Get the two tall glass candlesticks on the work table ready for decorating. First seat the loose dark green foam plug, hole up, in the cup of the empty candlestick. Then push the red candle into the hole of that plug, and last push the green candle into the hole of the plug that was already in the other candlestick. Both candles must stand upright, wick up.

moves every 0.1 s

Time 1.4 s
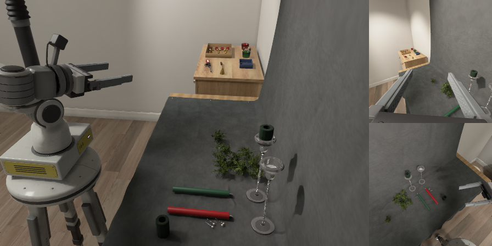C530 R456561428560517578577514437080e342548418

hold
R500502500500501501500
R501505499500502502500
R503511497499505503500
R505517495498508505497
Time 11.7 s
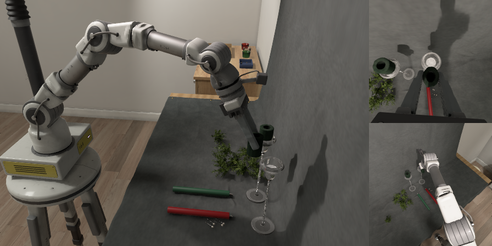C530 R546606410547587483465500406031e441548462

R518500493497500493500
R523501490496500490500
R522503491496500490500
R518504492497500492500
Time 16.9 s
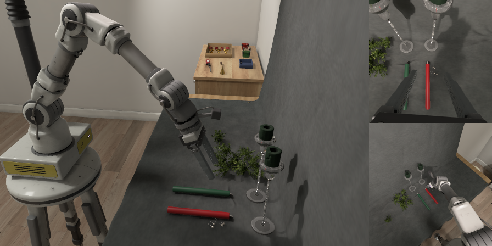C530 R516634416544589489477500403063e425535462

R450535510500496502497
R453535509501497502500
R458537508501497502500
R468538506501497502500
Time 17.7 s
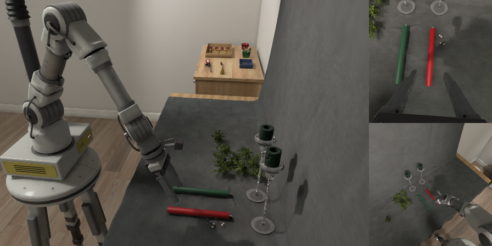C530 R492661421542591493484500401060e420535450

R503514500
R503506500
R501502500
hold
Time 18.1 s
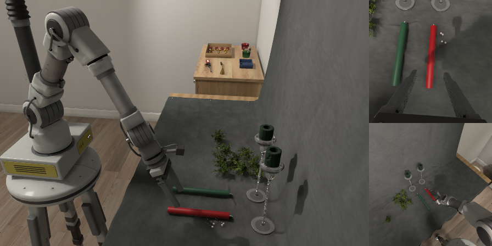C530 R493665421542591493484500401060e422537447

hold
hold
R502503500500499500497
R503507500500499500489
R506514499
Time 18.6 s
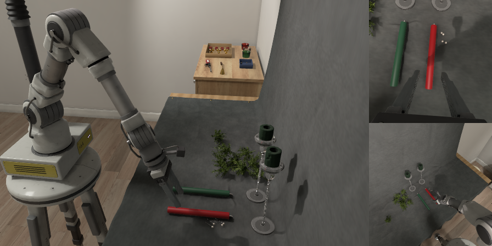C530 R494666421541591494485500401049e423538445

R509519498500500500491
R511524498
R511524499501500500497
R510521499
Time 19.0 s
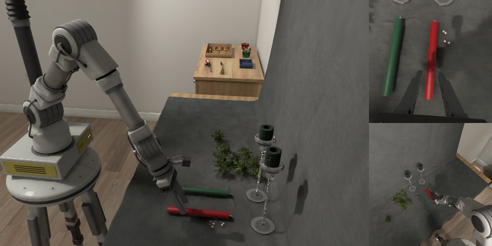C530 R498675420541591494485500401036e428544440

R508517498
R506511499
R503507500
hold
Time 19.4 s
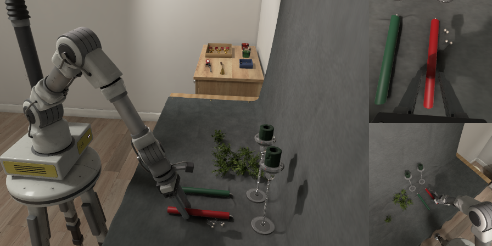C530 R500679420541591494485501401036e431548436

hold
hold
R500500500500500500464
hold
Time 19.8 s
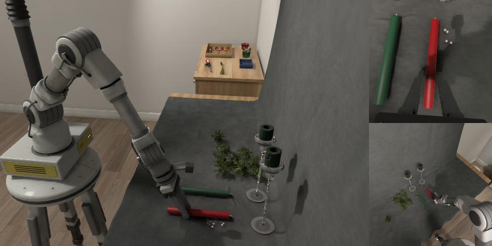C530 R500679420541591494485501401022e431548436

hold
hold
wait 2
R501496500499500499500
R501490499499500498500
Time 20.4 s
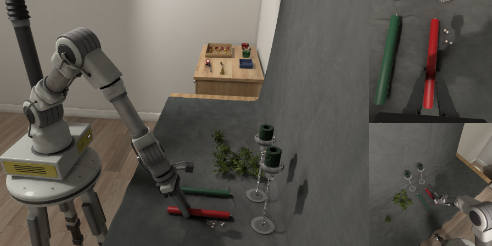C530 R500679420542591494485500401020e431548436

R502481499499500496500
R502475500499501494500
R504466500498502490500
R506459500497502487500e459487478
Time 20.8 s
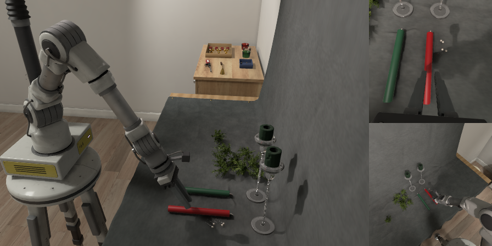C530 R501668420550586491483499401010e423544433

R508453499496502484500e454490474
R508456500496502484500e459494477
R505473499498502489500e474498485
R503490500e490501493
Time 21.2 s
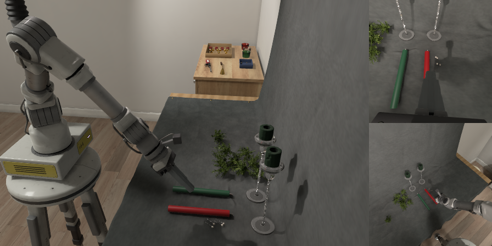C530 R503654419564576486481498402000e408541426

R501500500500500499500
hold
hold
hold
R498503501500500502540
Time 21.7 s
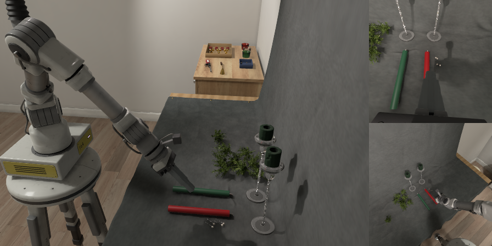C530 R503654419564575486481498402000e407541425

R496506501501499504540
R493511502502498507540
R489516503502498510532
R487518504503498512500
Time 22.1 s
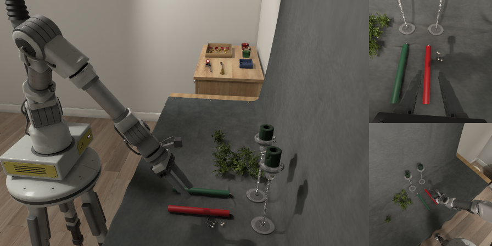C530 R501658420558581489483498402043e411540430

R487519505503497513500
R489521503503497512500
R493523503502498510493
R498527501501499507500
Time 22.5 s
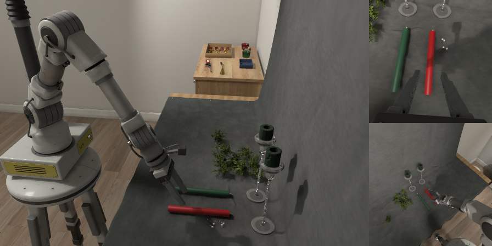C530 R497666422545589494486500401045e422539441

R504529500501499504492
R508528499
R509523499500500501500
R507516499
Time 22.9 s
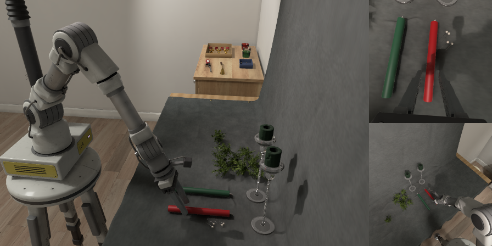C530 R499677421542591495487500401037e429546438

R505510499
hold
hold
R500500500
R500500500500500500463
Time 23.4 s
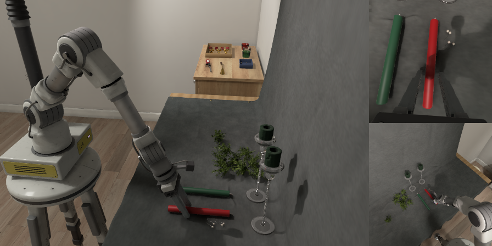C530 R500679421541591495487500401037e431548437

hold
hold
hold
hold
hold
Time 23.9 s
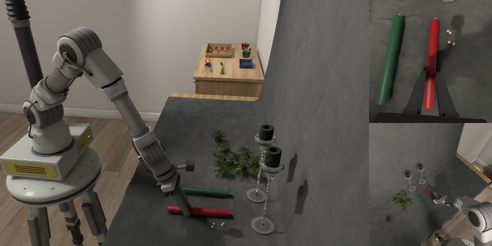C530 R500679421541591495487500401020e431548437

R500496500500500499500
R500491500499501498500
R501482500499501495500
R503474500498501493500
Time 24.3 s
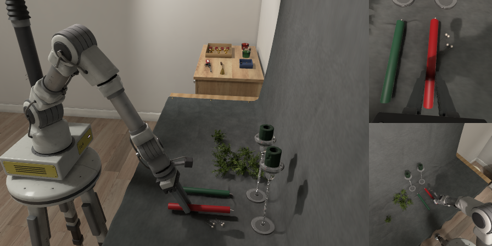C530 R500675421545589493486499401020e428547436

R504465499498501490500
R506459500497502487500
R508453499496503484500
R509450498496503482500
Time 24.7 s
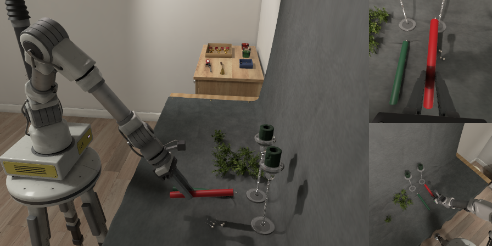C530 R503659421559580488483497402020e414542429

R510448499496503480500
R510448498496503479500e462499480
R512449499495503479500e469500485
R513450499495503480500e476501488
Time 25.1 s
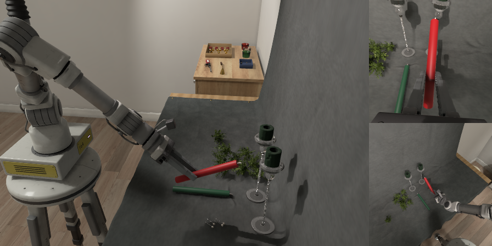C530 R507639420577560480478496403020e399540422

R517451497495503481500
R523452495496503481500
R530454492496503482500
R535454490496503482500
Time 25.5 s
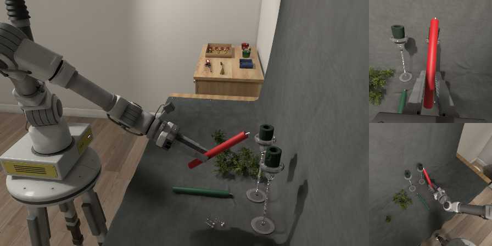C530 R516620418588539474473497404020e395542418

R540455488496502483500
R544456487496502484500
R546457486496503484500
R545457487495503484500
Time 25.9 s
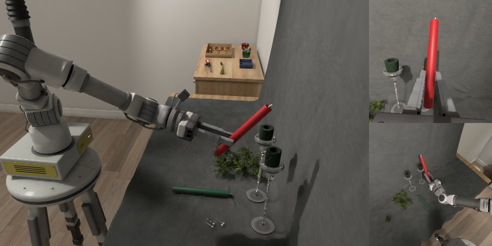C530 R533604413593518469469498405020e401548413

R545460487496503484500
R545463487496502485500
R544470487497502487500
R541477487497501490500
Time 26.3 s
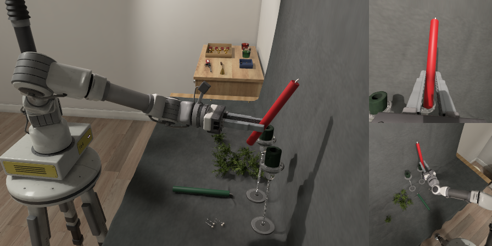C530 R550590408594499466466500406020e412557410

R536486489498501493500
R531493491498501495500
R522498494499501497500
R514500496500500498500
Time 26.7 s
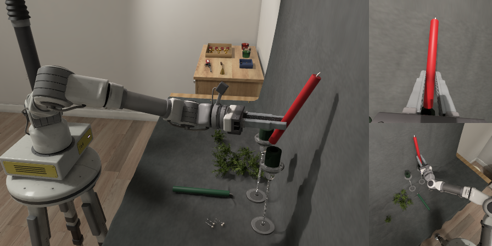C530 R561587404593492465465500406020e422564410

R506500498
hold
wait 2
R500500500
R500502500
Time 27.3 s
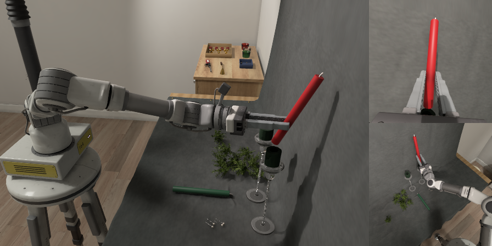C530 R562587404593492465465500406020e423566410

R500504501499500500500
R500506501
R500507501
R500507500
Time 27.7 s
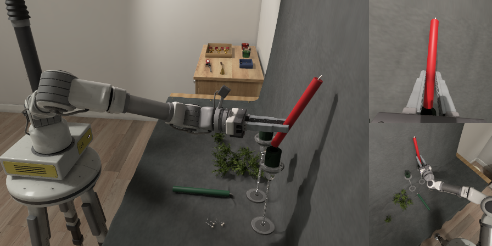C530 R562590404593492465465500406020e423567410

R500507500
R500506500
R500506500
R500505500
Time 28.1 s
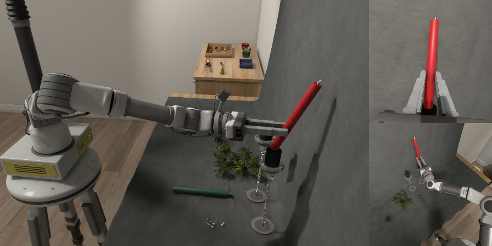C530 R562592404593492465465500406020e424568409

R500503500500500499500
R499502500499500497500
R498501500498500494500
R497501501497500491500
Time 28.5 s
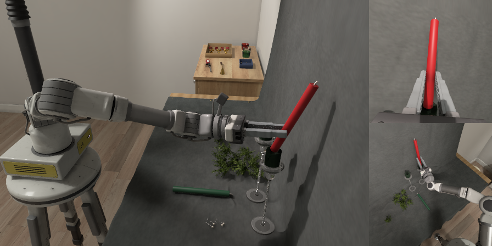C530 R562593404593487465465500406020e425571408

R496500502496500489500
R495501502496500489500e505517495
R494501502496500489500
R494501502496500490500
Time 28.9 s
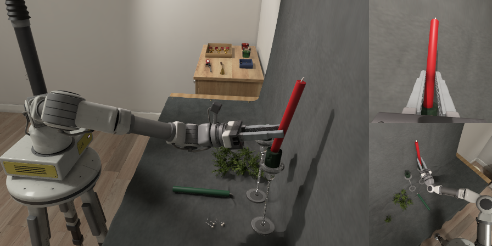C530 R559593405590471466465500406020e426578405

R495502502496500491500
R496502502497500491500
R496503502497500492500
R496504502498500494500
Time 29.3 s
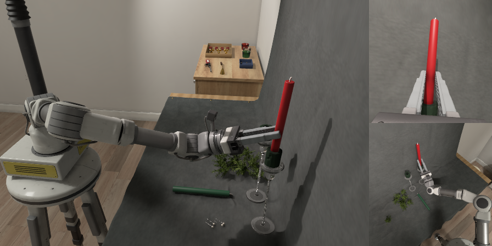C530 R558594406586460468465500406020e428584404

R497505501
R499505500
R500506500500500499500
R500506500
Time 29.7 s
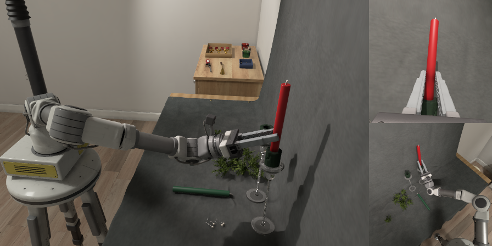C530 R557596406585458468465500406020e429586404

R500506500
R500505499
R500505500
R500504500
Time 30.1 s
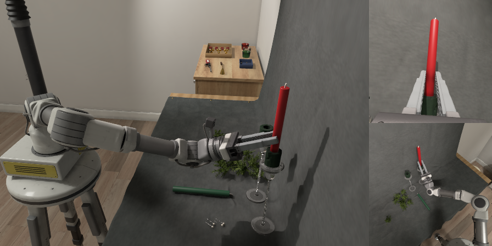C530 R557598406585458468465500406020e429588403

hold
hold
hold
hold
R500502500500500501526
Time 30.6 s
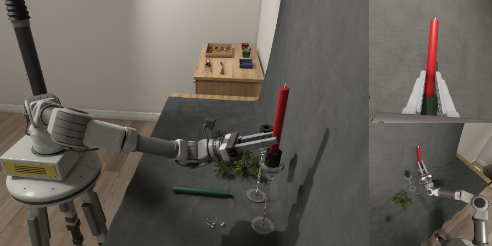C530 R557598406585458468465500406021e430588404

hold
hold
hold
hold
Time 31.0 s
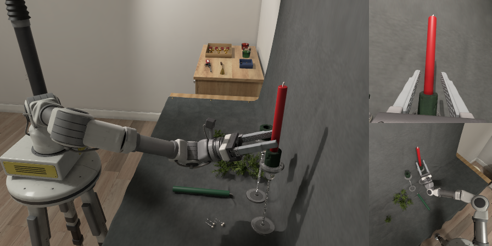C530 R557599406585458468465500406046e429588403

hold
hold
R497500501
R492501503
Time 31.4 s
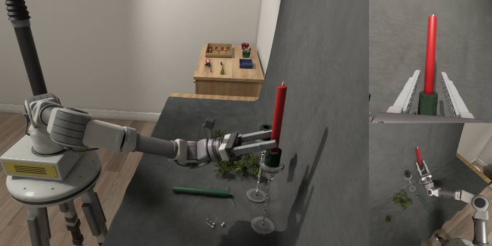C530 R557599406585458468465500406046e429588403

R486502505500500501500
R481505507501500502500
R478508509502499505500
R477511509502499508500
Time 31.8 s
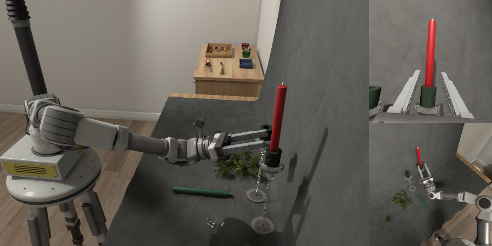C530 R549601409587463468465500406046e425585401

R480515508503499512500
R483518507504499516500
R485521507505498518500
R484523508505498519500
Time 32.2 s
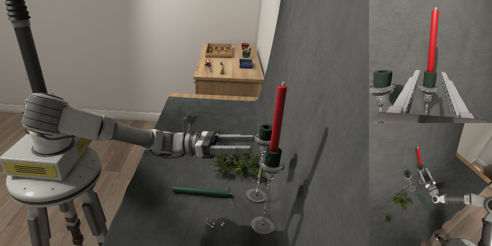C530 R542608412593483468468498405046e417577400

R483525510505498520500
R481525513505498520503
R477525516505497520500
R475526517505498520500
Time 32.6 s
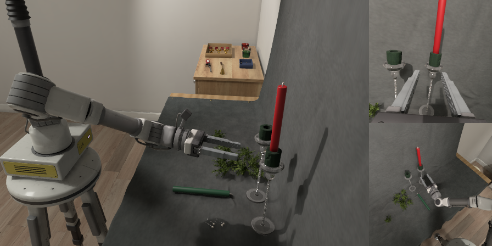C530 R534618417595510471471496404049e411566403

R473526519505498520500
R472527521505498520503e490464523
R470527521505498520500
R470526521505498520500
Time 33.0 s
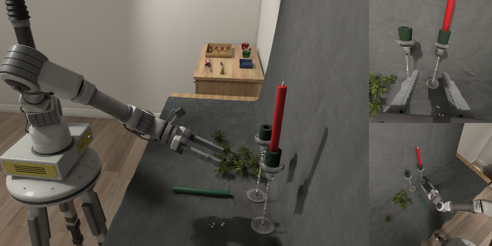C530 R523628425590536475475495403052e407553411

R470526521506498520500
R470526521506498520504
R470526521505498521500
R469526522505498521500
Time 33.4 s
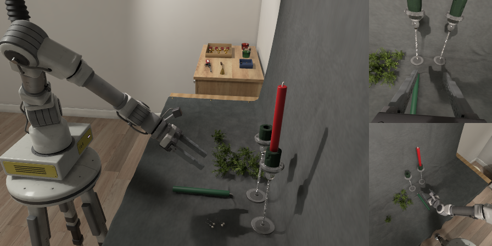C530 R512638433577560481479496402056e405542422

R468526522505498521500
R468526521505498520503
R471527520505498520500
R475527518505498519500
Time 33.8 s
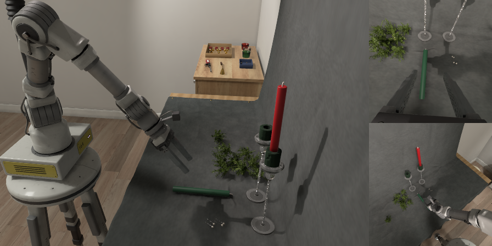C530 R500649441559580487483497402059e407533438

R482529515505498516500
R488530511504498514500
R494531507503499511500
R499527504502499509500
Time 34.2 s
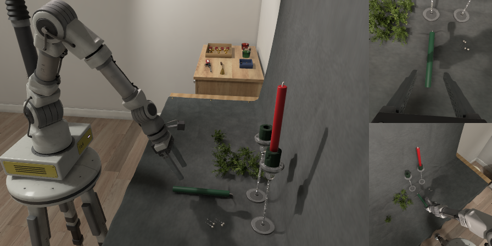C530 R496660446545589493485500401059e415534446

R501521502501500506500
R502514499
R501507500500500501500
hold
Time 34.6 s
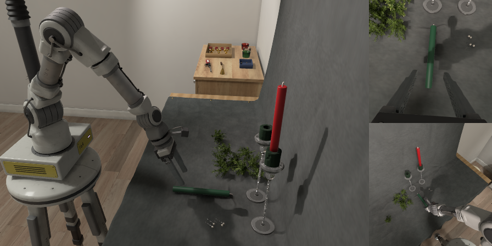C530 R497665445541591494485500401059e420538442

hold
hold
R502503500500500500497
R504507500
R507515500500500501489
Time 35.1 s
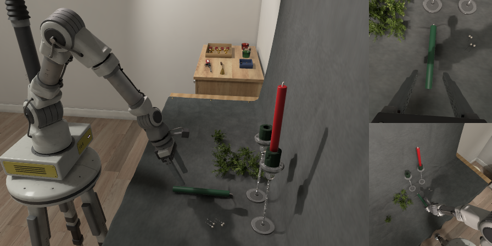C530 R497666445541591494485500401056e421539442

R508520499500500501484
R510523499
R511524498500500500496e520518494
R510521498
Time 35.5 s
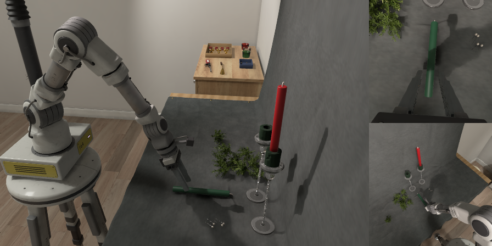C530 R501674445540591494485500401036e429544441

R508517499
R506510500
R504506500
hold
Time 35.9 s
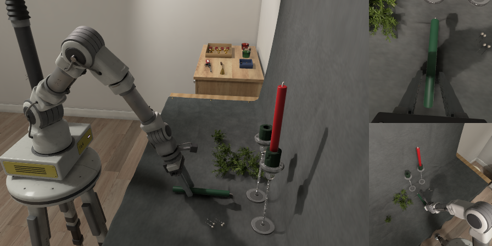C530 R503679445540591494485500401036e433549439

R500501500
hold
R500500500500500500464
R500500500
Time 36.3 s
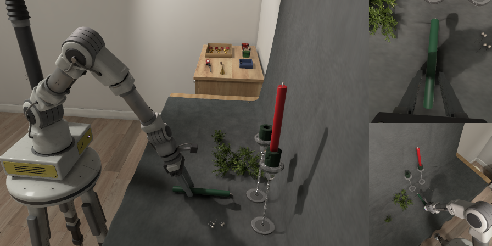C530 R503679445541591494485500401036e433549438

hold
hold
hold
hold
R500496500500500499500
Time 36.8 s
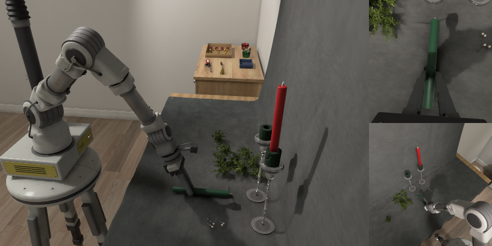C530 R503679445541591494485500401020e433549438

R500491500500500498500
R502482500499500495500
R503475500499500493500
R504466499498500490500
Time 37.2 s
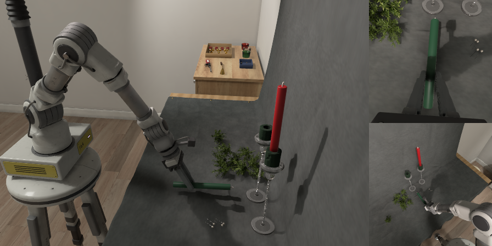C530 R504672445547588493485500401020e429546437

R505459499498500487500
R507454500498501484500
R508451500497501481500
R509451500497500480500
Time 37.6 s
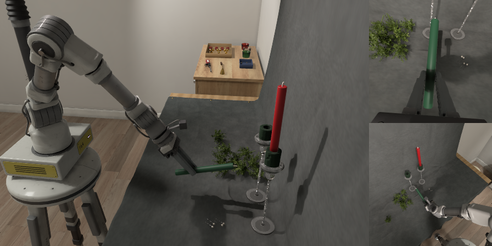C530 R507654445564576489484499401020e416541432

R510450500497500479500
R511451500497500480500
R512452501497501480500
R517452499497501480500
